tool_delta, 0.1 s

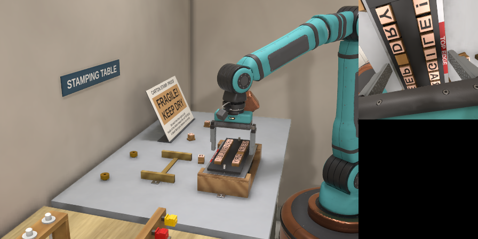R 163 441 1125, 0 100 0, -95 0 32, 110. Camera 527, 0 29 96, 100 1 0

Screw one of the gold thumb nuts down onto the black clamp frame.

R512528451500500471460
